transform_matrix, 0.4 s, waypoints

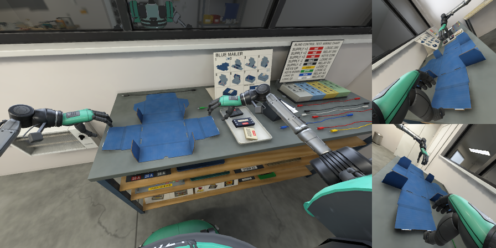R 550 -273 74, 14 30 -94, 40 86 33, 62, tips 15 9 124, 21 85 126, 4 85 125, -12 86 122, -28 88 110. L 554 273 74, 14 -29 -95, -38 87 -32, 62, tips 15 -8 124, 21 -85 126, 4 -85 125, -12 -86 122, -27 -88 110. Base. Head -12 41. Camera 116 -17 497, 68 -15 -72, -20 -98 2
right matrix: -0.906 0.399 0.141 0.550 0.423 0.855 0.300 -0.273 -0.001 0.332 -0.943 0.074; gripper: 0.062; thumb: 0.015 0.009 0.124; index: 0.021 0.085 0.126; middle: 0.004 0.085 0.125; ring: -0.012 0.086 0.122; little: -0.028 0.088 0.110
left matrix: -0.916 -0.377 0.137 0.554 -0.401 0.869 -0.289 0.273 -0.010 -0.320 -0.947 0.074; gripper: 0.062; thumb: 0.015 -0.008 0.124; index: 0.021 -0.085 0.126; middle: 0.004 -0.085 0.125; ring: -0.012 -0.086 0.122; little: -0.027 -0.088 0.110
base: 0.000 0.000 0.000
head: -0.201 0.720

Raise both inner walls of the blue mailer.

right matrix: -0.906 0.399 0.141 0.550 0.423 0.852 0.309 -0.259 0.003 0.339 -0.941 0.032; ring: -0.012 0.085 0.122; little: -0.028 0.087 0.110
left matrix: -0.920 -0.369 0.133 0.558 -0.392 0.869 -0.303 0.266 -0.004 -0.331 -0.944 0.032; thumb: 0.015 -0.009 0.124; index: 0.021 -0.086 0.126; middle: 0.004 -0.085 0.126; little: -0.027 -0.087 0.110
